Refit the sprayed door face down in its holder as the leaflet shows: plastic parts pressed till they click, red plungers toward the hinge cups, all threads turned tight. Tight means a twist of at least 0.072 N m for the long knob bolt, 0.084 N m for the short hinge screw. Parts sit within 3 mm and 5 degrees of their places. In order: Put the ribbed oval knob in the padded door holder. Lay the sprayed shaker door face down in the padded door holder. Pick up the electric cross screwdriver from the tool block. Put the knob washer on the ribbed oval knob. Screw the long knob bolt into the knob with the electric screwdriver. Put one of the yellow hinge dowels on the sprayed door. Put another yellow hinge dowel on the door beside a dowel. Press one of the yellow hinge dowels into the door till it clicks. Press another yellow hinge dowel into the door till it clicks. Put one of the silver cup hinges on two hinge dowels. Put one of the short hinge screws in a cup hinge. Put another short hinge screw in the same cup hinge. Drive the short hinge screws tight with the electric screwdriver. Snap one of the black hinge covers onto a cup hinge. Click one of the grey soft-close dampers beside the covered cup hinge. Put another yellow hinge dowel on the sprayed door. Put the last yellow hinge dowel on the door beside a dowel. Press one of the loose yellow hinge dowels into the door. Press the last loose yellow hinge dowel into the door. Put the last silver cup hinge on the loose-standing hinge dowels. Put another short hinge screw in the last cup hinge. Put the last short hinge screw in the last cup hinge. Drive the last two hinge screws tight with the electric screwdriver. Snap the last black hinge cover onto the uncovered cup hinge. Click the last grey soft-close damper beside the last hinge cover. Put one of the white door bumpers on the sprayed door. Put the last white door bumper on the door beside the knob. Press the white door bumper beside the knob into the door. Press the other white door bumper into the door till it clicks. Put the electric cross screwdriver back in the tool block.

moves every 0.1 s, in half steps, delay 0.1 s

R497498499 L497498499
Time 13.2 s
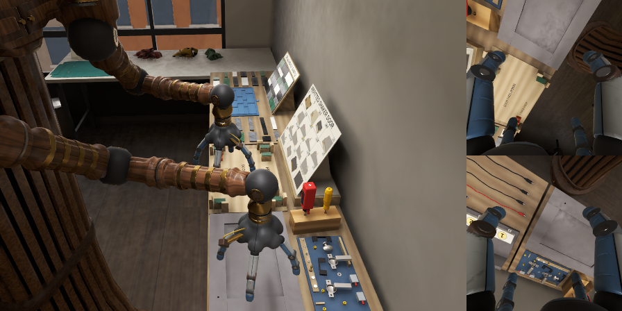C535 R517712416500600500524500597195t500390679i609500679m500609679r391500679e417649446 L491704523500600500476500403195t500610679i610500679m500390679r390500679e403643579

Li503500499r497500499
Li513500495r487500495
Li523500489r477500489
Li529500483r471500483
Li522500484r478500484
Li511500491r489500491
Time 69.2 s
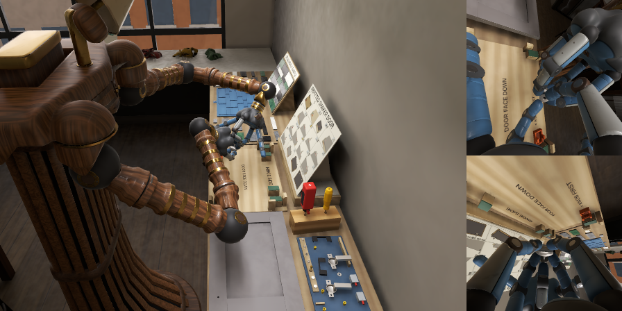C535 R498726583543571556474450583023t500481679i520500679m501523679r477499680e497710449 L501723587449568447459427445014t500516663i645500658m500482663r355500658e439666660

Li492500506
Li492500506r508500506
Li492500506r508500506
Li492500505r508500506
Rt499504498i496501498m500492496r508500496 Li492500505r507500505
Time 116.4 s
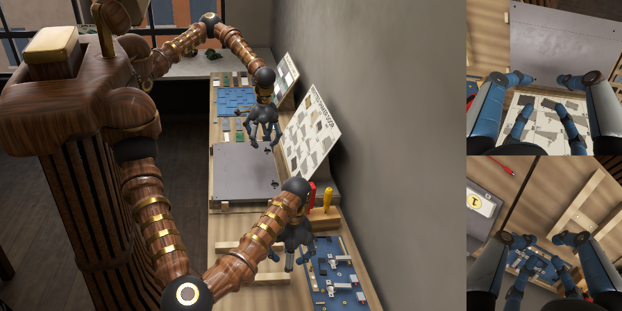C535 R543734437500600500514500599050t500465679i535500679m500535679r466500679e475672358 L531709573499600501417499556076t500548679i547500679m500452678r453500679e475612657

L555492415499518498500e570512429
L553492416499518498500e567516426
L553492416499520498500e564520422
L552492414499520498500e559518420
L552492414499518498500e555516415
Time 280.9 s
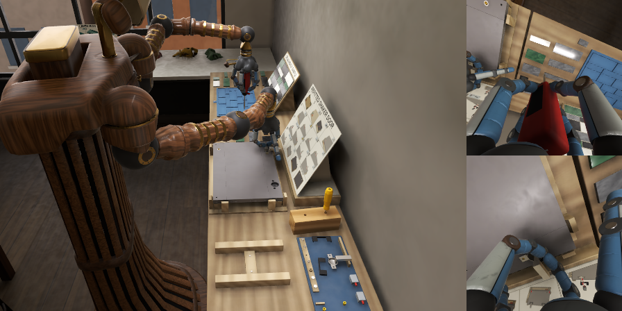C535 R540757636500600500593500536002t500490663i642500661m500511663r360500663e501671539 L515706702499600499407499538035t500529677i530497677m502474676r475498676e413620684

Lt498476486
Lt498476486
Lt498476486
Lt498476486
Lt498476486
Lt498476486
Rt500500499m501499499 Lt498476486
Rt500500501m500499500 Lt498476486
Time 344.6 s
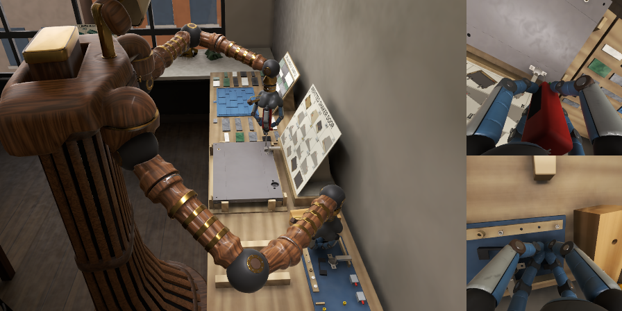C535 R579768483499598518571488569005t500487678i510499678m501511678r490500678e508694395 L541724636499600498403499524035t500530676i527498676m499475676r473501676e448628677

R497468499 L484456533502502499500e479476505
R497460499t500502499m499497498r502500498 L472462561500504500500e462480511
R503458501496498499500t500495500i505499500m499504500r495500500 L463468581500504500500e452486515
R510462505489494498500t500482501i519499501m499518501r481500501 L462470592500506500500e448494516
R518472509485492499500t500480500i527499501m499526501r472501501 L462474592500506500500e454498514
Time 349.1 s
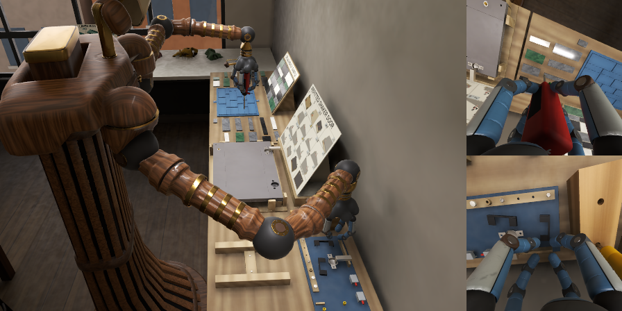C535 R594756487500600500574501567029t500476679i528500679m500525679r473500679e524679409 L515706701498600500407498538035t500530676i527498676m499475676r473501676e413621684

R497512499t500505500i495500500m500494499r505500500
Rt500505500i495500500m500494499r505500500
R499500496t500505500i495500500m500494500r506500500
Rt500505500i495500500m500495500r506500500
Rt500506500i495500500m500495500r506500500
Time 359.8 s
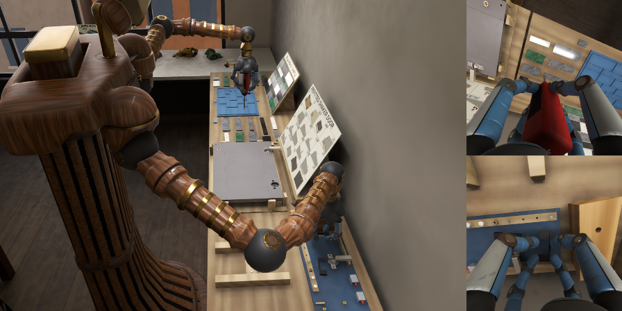C535 R580755486501600500574500568038t500472679i529500678m501529678r471499679e519682401 L515706701498600500407498538035t500530676i527498676m499475676r473501676e413621684

R419458541501486502500
R430470565499478503500
R446484587499470503500e539492556
R459492599501466502500e544490571
R464496602501464502500e542494578
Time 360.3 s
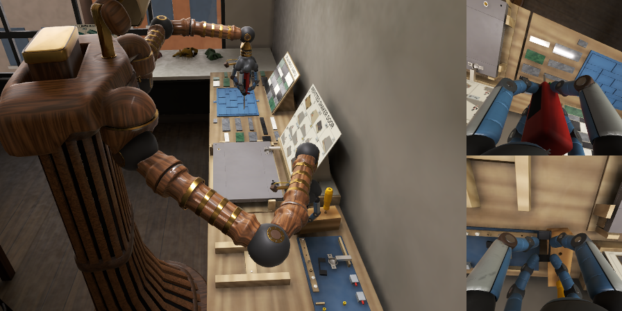C535 R562747503500600500560500580038t500472679i529500678m501529678r471499679e521680404 L514706701498600500407498538035t500530676i527498676m499475676r473501676e413621684

R463496600500464500500e540496584
R463496600500464500500e539492586
R463496600502466499500e534494590
R465496599502466499500e529492589
R465496599503464501500e525494595
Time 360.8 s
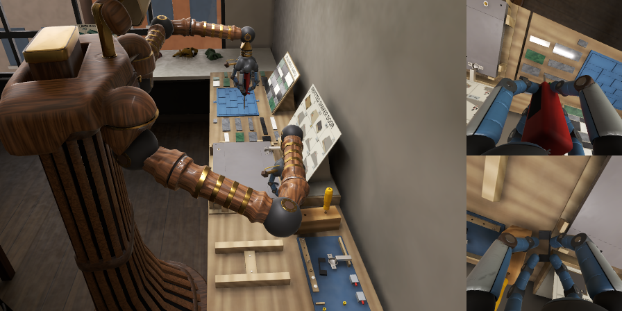C535 R552746531500600499530501595038t500472679i529500678m501529678r471499679e532678426 L515706701498600500407498538035t500530676i527498676m499475676r473501676e413621684

R466496601503464501500e521492596
R465496599502466499500e518488600
R465494599502466499500
R463494600502464499500
R463494600502464499500
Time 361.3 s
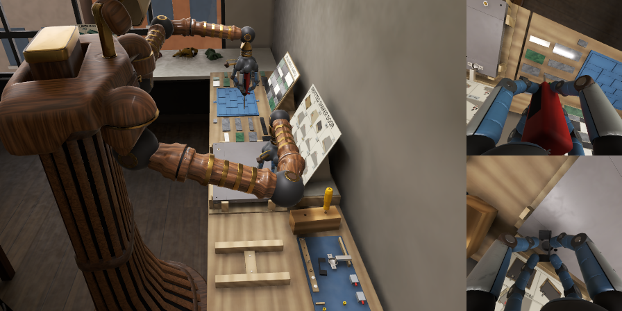C535 R543745559499600499496501600038t500472679i529500678m501529678r471499679e537675452 L515706701498600500407498538035t500530676i527498676m499475676r473501676e413621684

R465496599502466499500e497484607
R465496599502466499500e492482604
R465496599502464499500e486486605
R465496599504464499500e479488605
R465494599504466499500e474486607
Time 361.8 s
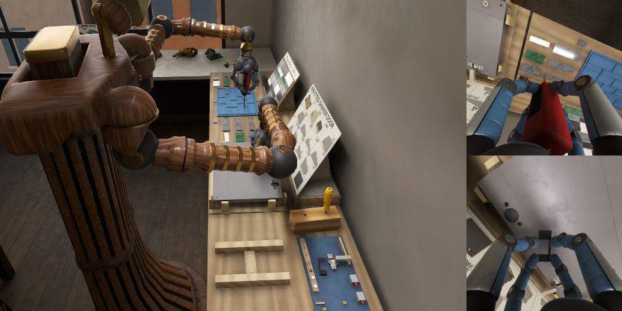C535 R533745588499600499463501593038t500472679i529500678m501529678r471499679e536671481 L515706701498600500407498538035t500530676i527498676m499475676r473501676e413621684

R465494599502466499500e467484605
R465496599502464499500e461486605
R467494600503464497500e453486608
R477494597503466497500e447486603
R513494585504474499500e448482593
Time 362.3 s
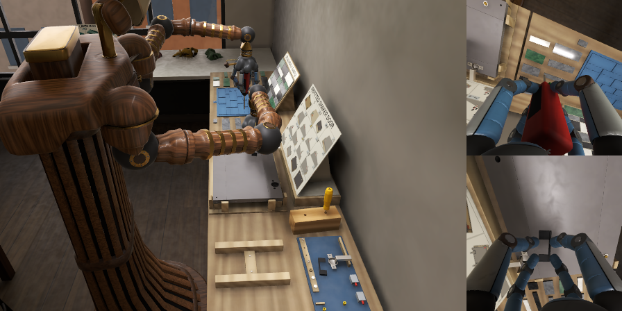C535 R525744616499600499434501575038t500472679i529500678m501529678r471499679e526667509 L515706701498600500407498538035t500530676i527498676m499475676r473501676e413621684

R552496564502482499500
R575498537
R574506517
R548518504
R518526498
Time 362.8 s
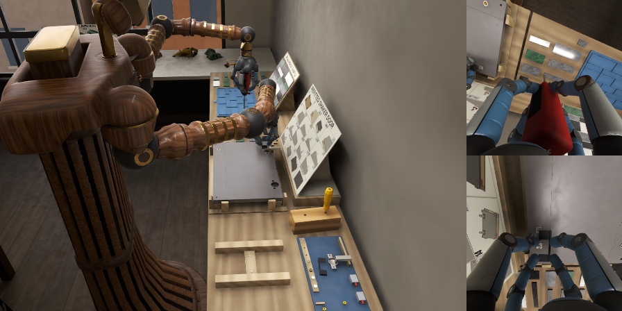C535 R539745630499600499426500567038t500472679i529500678m501529678r471499679e514663528 L515706701498600500407498538035t500530676i527498676m499475676r473501676e413621684

R502518495
hold
R500498494
R500498494502500499500
hold
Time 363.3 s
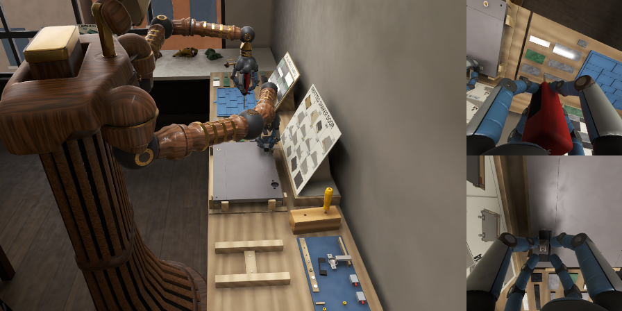C535 R540748630500600500426500567038t500472679i529500678m501529678r471499679e513665529 L515706701498600500407498538035t500530676i527498676m499475676r473501676e413621684

hold
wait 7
R496496495
hold
hold
hold
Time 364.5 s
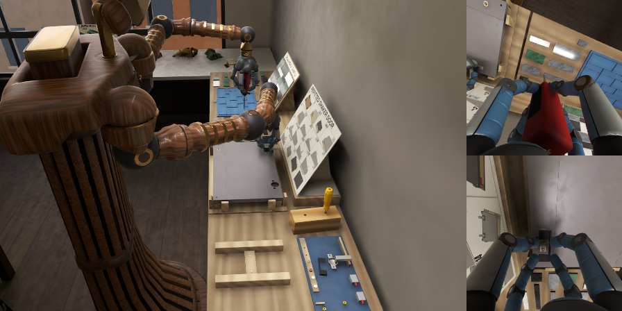C535 R540748630500600500426500567038t500472679i529500678m501529678r471499679e514665528 L515706701498600500407498538035t500530676i527498676m499475676r473501676e413621684

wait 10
R499508496500496500500
R499520496500492500500
R497520497
R497512497
R499510496
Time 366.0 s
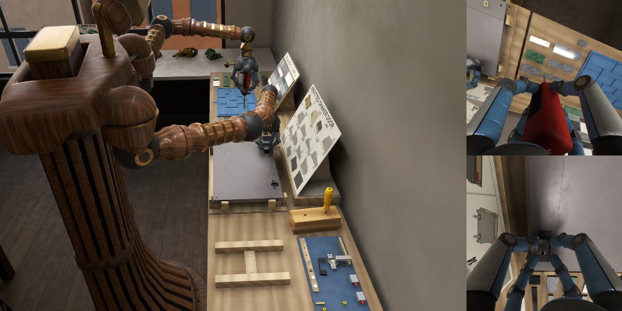C535 R540752630499600500423500564038t500472679i529500678m501529678r471499679e512666529 L515706701498600500407498538035t500530676i527498676m499475676r473501676e413621684

R497512499502498499500
R497506499m499499500
R497500499
R497498499500500500500
hold
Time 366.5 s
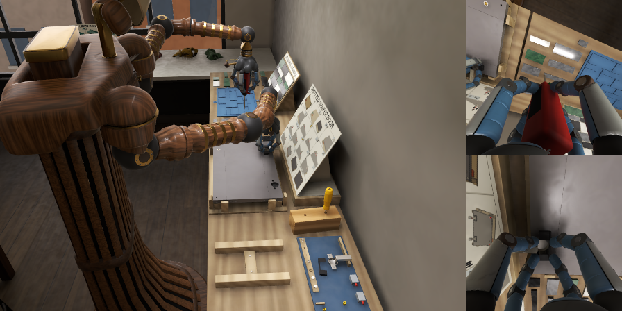C535 R540754630500600500423500564038t500471679i528500678m500528678r472500678e512668529 L515706701498600500407498538035t500530676i527498676m499475676r473501676e413621684

hold
Rt500502499
hold
hold
hold
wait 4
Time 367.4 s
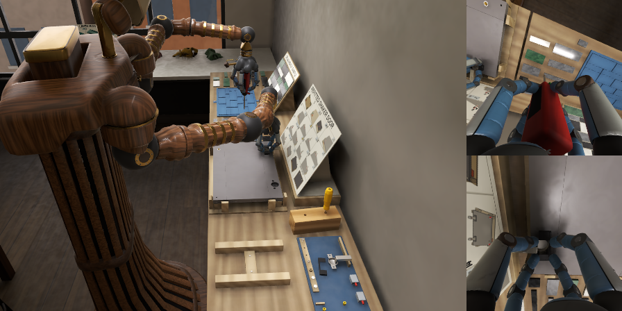C535 R540754630500600499423500564038t500470679i528500678m500528678r472500678e511667530 L515706701498600500407498538035t500530676i527498676m499475676r473501676e413621684

Rt500501499i501500500m500501500r499500500
Rt500497500i504500501m500504501r495500501
Rt500494500i507500501m500508501r492500501
Rt500494500i507500501m500508501r492500501
Rt500495500m500505500r495500500
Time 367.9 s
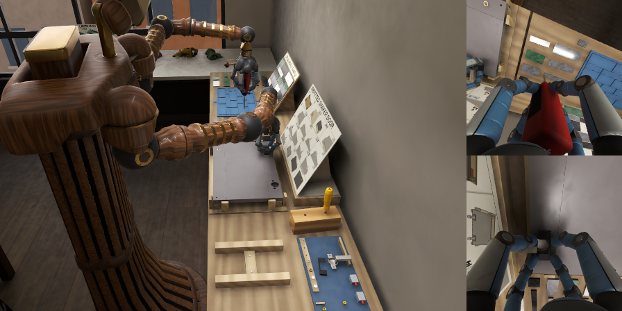C535 R540754630500600500423500564048t500466679i533500679m500533679r467500679e511668530 L515706701498600500407498538035t500530676i527498676m499475676r473501676e413621684

Rt500498500
hold
hold
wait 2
R492488494
R482472491500502500500e506484498
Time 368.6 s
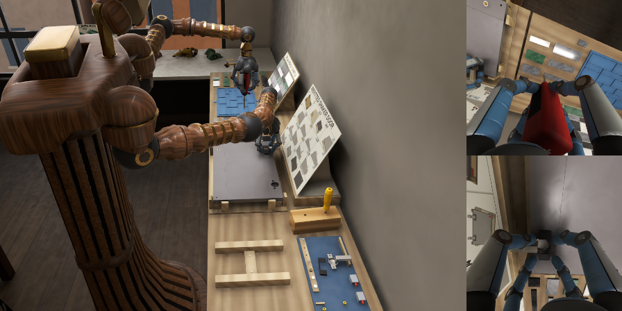C535 R540754630500600500423500564054t500463679i536500679m500537679r463500679e511667530 L515706701498600500407498538035t500530676i527498676m499475676r473501676e413621684

R473468490500504500500
R466476489500504500500
R471488491500504500500
R487494494
hold
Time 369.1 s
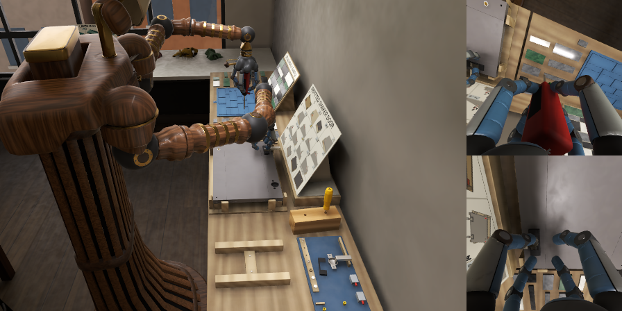C535 R534749628501600500425500566054t500463679i537500679m500537679r463500679e516665525 L515706701498600500407498538035t500530676i527498676m499475676r473501676e413621684

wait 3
Lt500475485m500530481r533500479
hold
hold
R497510497
R497522497
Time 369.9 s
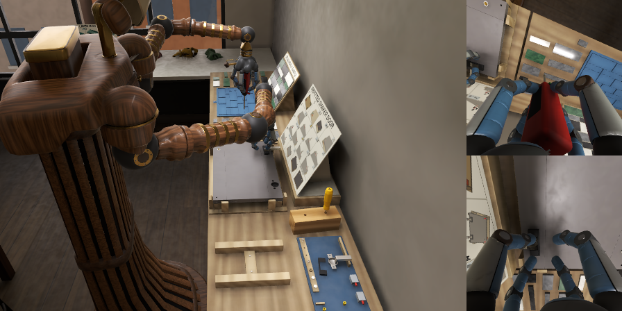C535 R534749628500600500425500566054t500463679i537500679m500537679r463500679e516665525 L515706701498600500407498538035t500529676i527498676m499475676r473501676e413621684

R497522497
R499516496
R499514496
R496518495
R496524495
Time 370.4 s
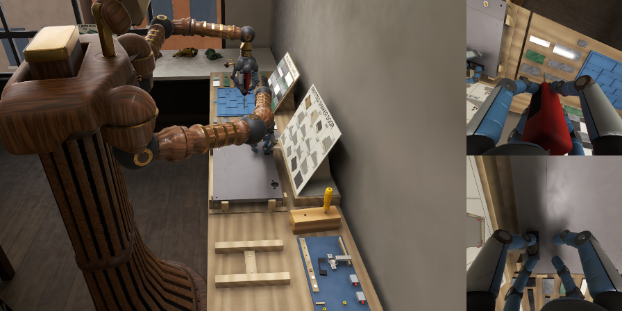C535 R534753628500600500425500566054t500463678i536500679m500537679r464500678e514668526 L514706701498600500407498538035t500529676i527498676m499475676r473501676e413621684

R497530497r499499501
hold
R497528497t500498502r498498502
Rt500498501i498500499m500498499r499499501
R496528495
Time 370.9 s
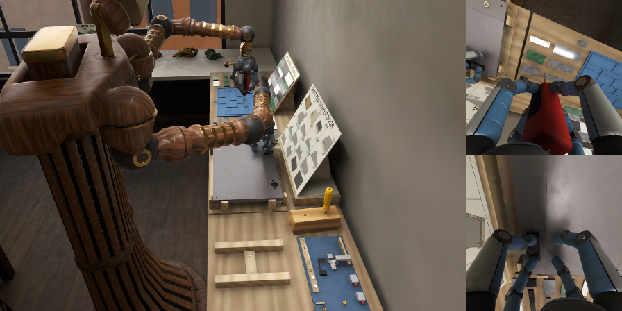C535 R534754628502600500426502567053t500464677i537500679m500537679r465501677e514668527 L514706701498600500407498538035t500529676i527498676m499475676r473501676e414621684

hold
hold
R496504495
R497482491t500498502i499500500m500499501
R503466467t500502502i496500501m500497501r501499502e527486469
R510456439501502504500m500497501r503500501e547484441
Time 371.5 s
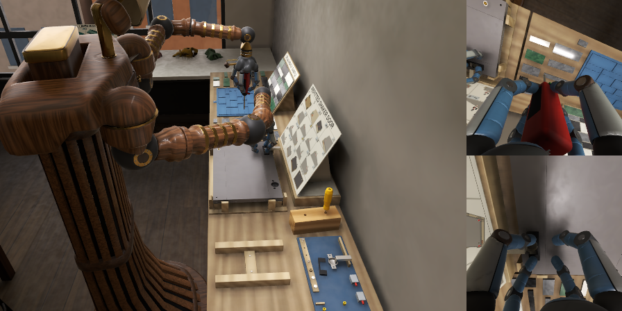C535 R534753628501600499425501566053t500463678i535500678m500535678r464500678e515668526 L515706702498600500407498538035t500529676i527498676m499475676r473501676e413621684

R518468411501506502500t500505500i496500500m500495500r504500500e554496419
R521486397501506502500t500506500i494500500m500495500r505500500e551508410
R522496393499506503500t500506500i494500500m500494500r505500500e543512406
R522500395499508503500t500505500i495500500m500495500r505500500e538512408
R522500395499508503500t500506500i494500500m500494500r505500500e533510406
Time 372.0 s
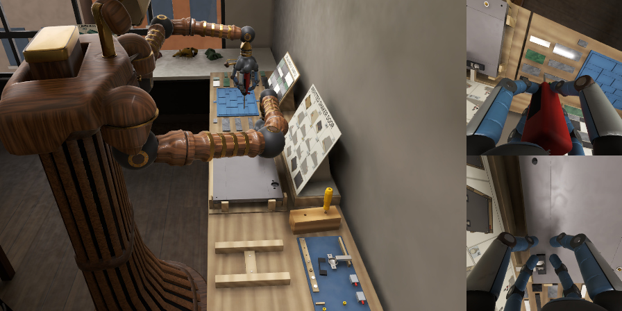C535 R539747606501600501428500570038t500471679i528500679m500529679r469500679e530667501 L515705701498600500407498538035t500529676i527498676m499475676r473501676e413620684

R524498394499506503500t500506500i494500500m500494500r505500500e527508408
R524496392498506501500t500506500i494500500m500494500r505500500
R522498393498506501500t500506500i494500500m500494500r505500500
R522498393498506501500t500506500i494500500m500494500r506500500e511506411
R524498392498508501500t500506499i493500499m500494499r506500499e508502408
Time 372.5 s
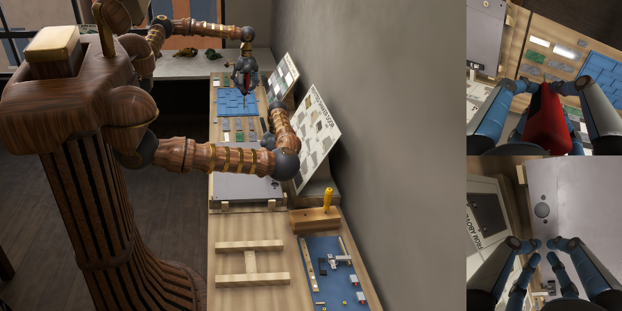C535 R545747578501600501433500574021t500480679i519500680m500520680r476500679e538670473 L515706701498600500407498538035t500529676i527498676m499475676r473501676e413621684

R524498394499508503500t500506499i493500499m500493499r506500499e503504412
R522500395499506503500t500505500i494500500m500494500r505500500e499504411
R522498395498506501500t500504500i494500500m500495500r504500500e495500413
R522498395498506501500t500505500i493500499m500494499r505500500e491498414
R522498395498506501500t500506500m500493499r505500500
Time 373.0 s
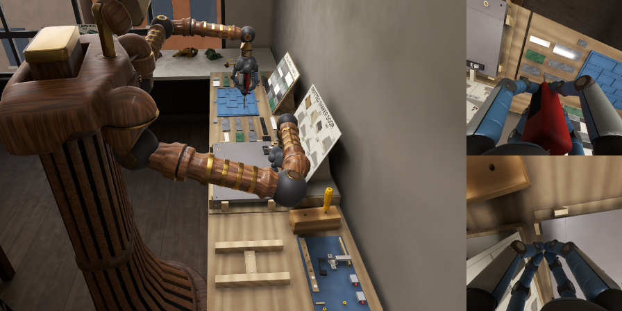C535 R552747550500600501438500578005t500488679i512500680m500513680r484500679e538671445 L515706701498600500407498538035t500529676i527498676m499475676r473501676e413621684

R522500395498506501500t500506499r505500500
R522500395498508501500m501494498r507500499
R522500395498508501500r508500499e476494419
R521498395498506501500t500506497i492499496m501492496r505500497e475490422
R521500395500506500500t500505497i493499496m500493496e469496424
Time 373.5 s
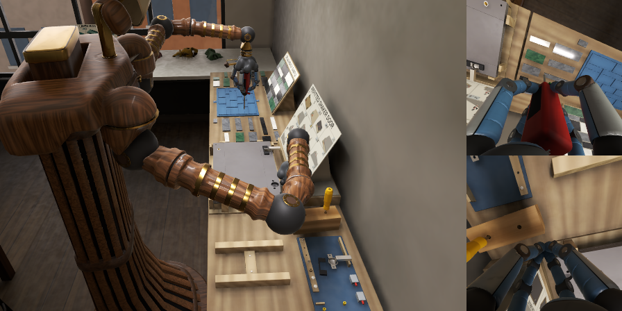C535 R559747521500600500443500582002t500490681i512501682m500511682r487500681e532671420 L515706701498600500407498538035t500529676i527498676m499475676r473501676e413621684

R521502397500506500500e466498427
R523504397498506501500e465494432 Lt499476486m501530481r533501479
R522506395498506501500e462498435
R522508395500508500500i493500497e462496439
R523512397500508500500
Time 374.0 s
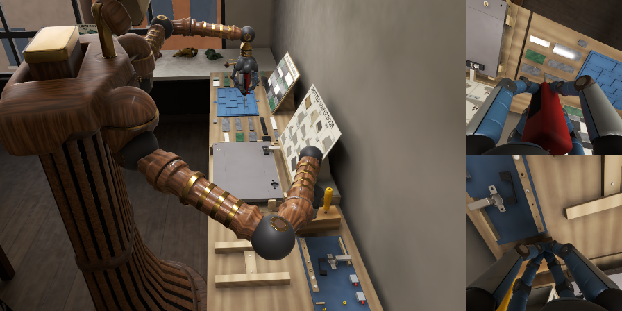C535 R565748493500600500448500585001t500490680i511501681m499511681r487500680e522669398 L515706701498600500407498538035t500530676i527498676m499475676r473501676e413621684

R523512397500506500500
R521512397498506501500
R521512395498506501500i494500496e461496454
R521512397500506500500e462494458
R522512399499508498500m500494497e464498464
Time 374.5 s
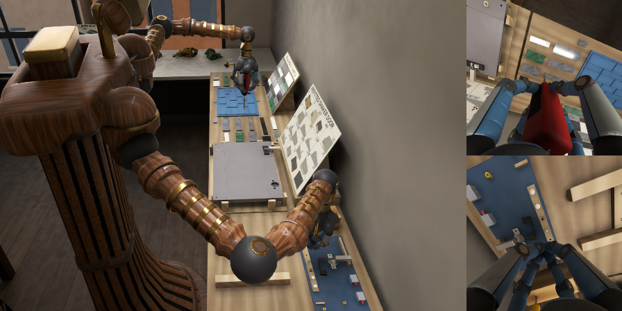C535 R572751465499600500453500588001t500490680i511501681m499511681r487500680e509669382 L515706701498600500407498538035t500530676i527498676m499475676r473501676e413621684

R519516411t500504498i494500497e472502474
R515520427500504500500e479504482
R506526458
R501528485m499494497
R499518498
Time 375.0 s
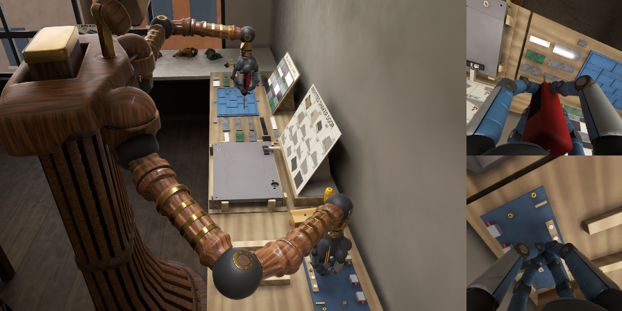C535 R577757444499600501457499590001t500490680i512501681m499511681r487500680e501670374 L515706701498600500407498538035t500530676i527498676m499475676r473501676e413621684

Ri494500497
hold
hold
Rt500503497
hold
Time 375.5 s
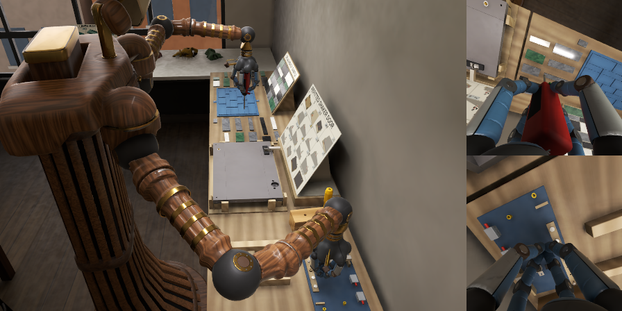C535 R577759444500600500457500590001t500490680i511501681m499511681r487500680e501671374 L515706701498600500407498538035t500530676i527498676m499475676r473501676e413621684

Ri495500497
Rt500504498r505500498
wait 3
R497500499
R498500501r504500497
hold
hold
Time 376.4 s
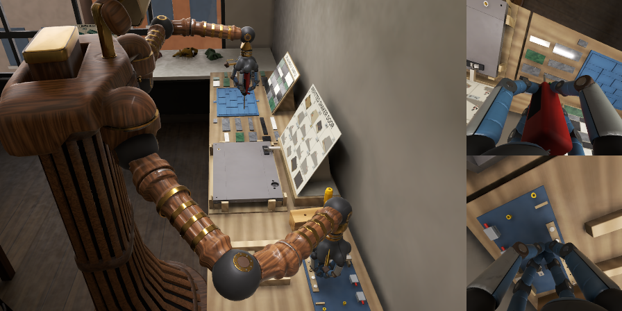C535 R577759445500600500457500590002t500490680i512501681m499511681r487500680e501671374 L515706701498600500407498538035t500530676i527498676m499475676r473501676e413621684

Rm500495497
hold
R499502498
R499518498500502500500m499495497
R499534496t500503498
R499536496r504499498
R499528498499500498500
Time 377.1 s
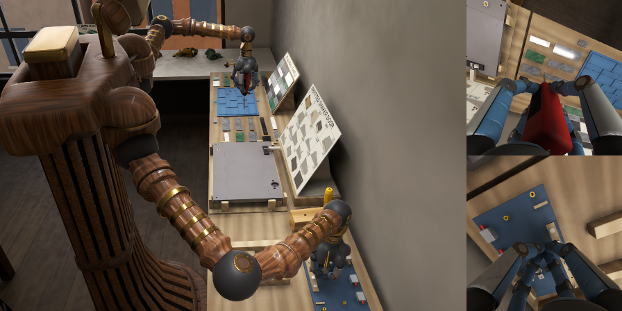C535 R577763445499600500458500591002t500490680i511501680m498511680r486500680e501673375 L515706701498600500407498538035t500530676i527498676m499475676r473501676e413621684

R497524499
R495522498
R493514498
R490504497i496500498
R484504497m500496498
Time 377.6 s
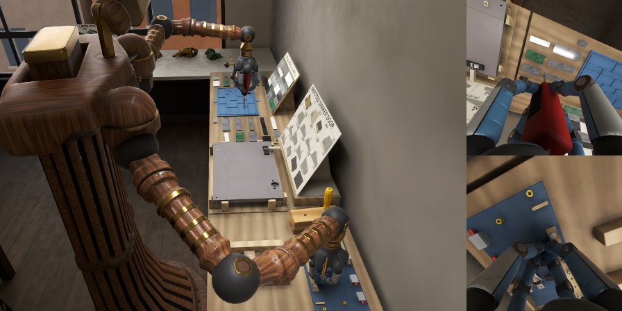C535 R577769445500600500458500591001t500489680i511501680m498510680r486499680e500677376 L515706701498600500407498538035t500530676i527498676m499475676r473501676e413621684

R478504497e496498495
R473504497i497501498
R473504495
R475504496m501497498
R480504497t500503498
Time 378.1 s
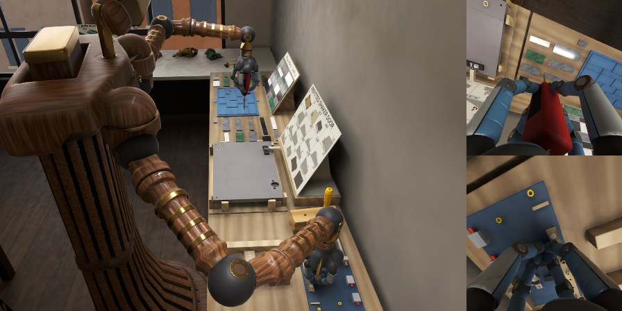C535 R572769444501600500458500591001t500489680i510501680m497510680r486498680e497676374 L515706701498600500407498538035t500530676i527498676m499475676r473501676e413621684

R493502498r504500498
R506500498
R508486499i497501498
R504470499i497501498
R499456498
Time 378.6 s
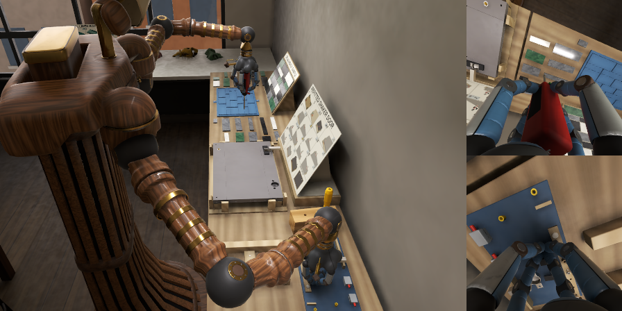C535 R571768444500600500458500591002t500489679i511501680m498511680r486499680e497676373 L515706701498600500407498538035t500530676i527498676m499475676r473501676e413621684

R497452497
R497460499
R499472498
R499484498e510486503
hold
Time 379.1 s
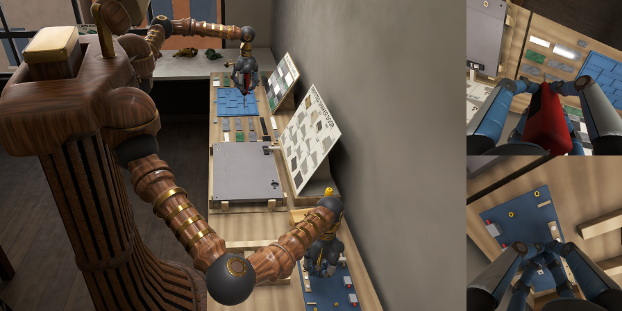C535 R572758444500600500458500591002t500489679i512501680m498511680r486499680e497671372 L514706701498600500407498538035t500530676i527498676m499475676r473501676e413621684

hold
Lt499476486i468502480m502531481r533500479
hold
hold
hold
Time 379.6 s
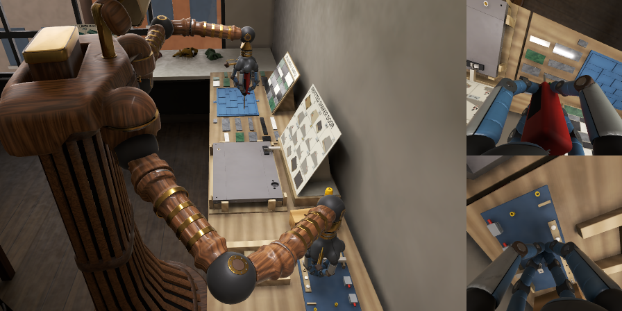C535 R572757444500600500458500591002t500489679i512501680m498511680r486499680e498670372 L515706701498600500407498538035t500530676i527498676m499475676r473500676e413621684

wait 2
R497484499
R499466498
R507456491500496500500t500496500i504501500m500503499r497500499
R519458483500492500500t500483500i517501500m500516500r486500499
R541478471500484500500t500480500i525501501m500524500r479499500
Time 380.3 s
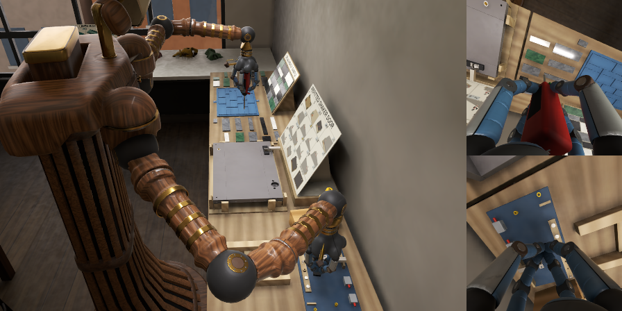C535 R572751444500600500457500590004t500488679i512502680m498512679r486499679e498667371 L515706701498600500407498538035t500530676i527498676m499475676r473500676e413621684

R558502459500478500500t500480499i521500500m501521500r482500500
R568514453500474500500t500489500i511499500
R566516453500474500500t500496500r496501500e529494524
R563514455500474500500i500499499m501501500e530494525
R559512456499476498500t500501500r500501500e528500526
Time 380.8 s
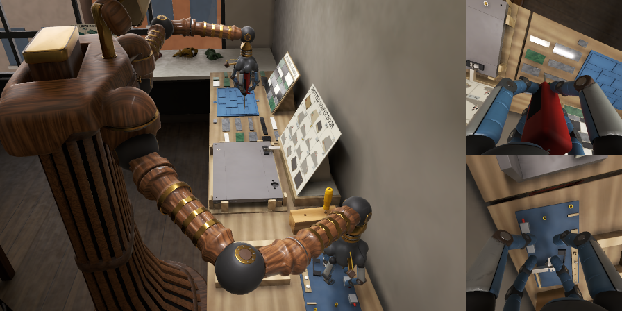C535 R588751434499600500440500580052t500464679i536502679m499535679r465499678e503664374 L515706701498600500407498538035t500530676i527498676m499475676r473500676e413621684

R546518467501482497500i499499500e523506524
R530524477499488498500t500501500m500499500
R514526486499494496500
R502522495
R497512499499500498500t500501500i499499500r501500500
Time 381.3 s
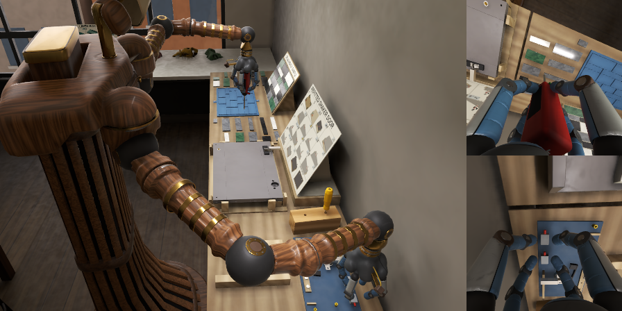C535 R599757426499600500428499570050t500465679i535501679m500535679r465500679e508666379 L515706701498600500407498538035t500530676i527498676m499475676r473500676e413621684

hold
R497500499i499500500
hold
hold
Lt499476486i467501480m501531481r533501479
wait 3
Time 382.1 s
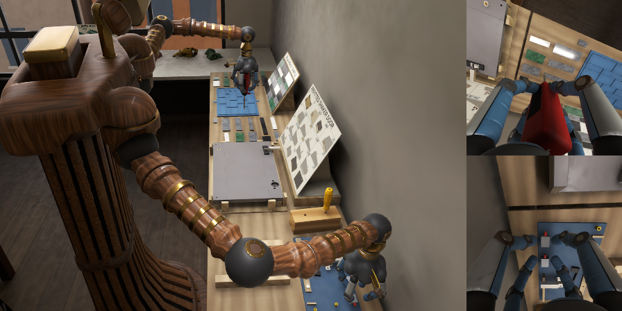C535 R599759426500600500428500570049t500466679i534500679m500535679r466500678e508667379 L515706701498600500407498538035t500530676i527498676m499475676r473501676e413621684

R496516499500504500500
R494532500500506500500
R496536499502504499500
R497528497
R497524497
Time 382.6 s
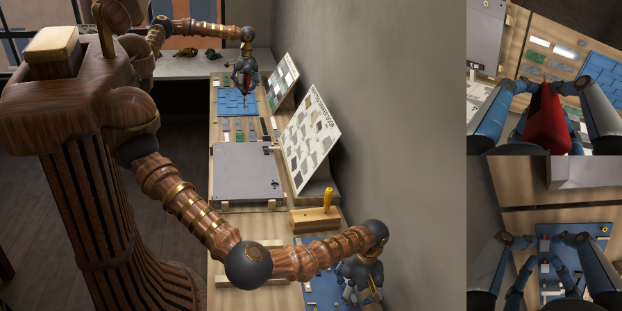C535 R599765426500600500430500572049t500466679i534500679m500535679r466500678e507670380 L515706701498600500407498538035t500530676i527498676m499475676r473501676e413621684

R497522499
hold
R497502499
Rt500503500i497500500m500497500r502500500
Rt500505500i494500500m500495500r504500500
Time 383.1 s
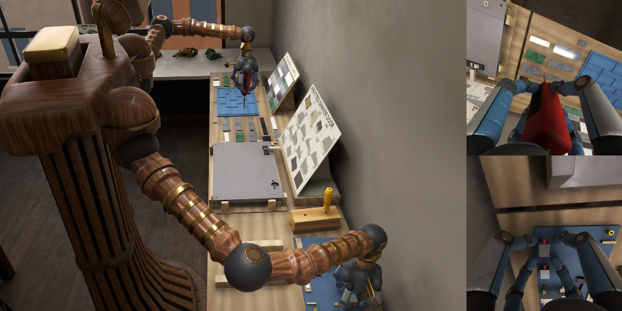C535 R598769426500600500430500572048t500466679i534500679m500534679r466500678e507673381 L515706701498600500407498538035t500530676i527498676m499475676r473501676e413621684

R499498498t500505500r504500500
Rt500505500i494500499m500495500r504500500
Rt500505500i494500499m500495500r504500500
Rt500505500i495500500m500495500r504500500
Rt500500499i500499500m500499500r505500500
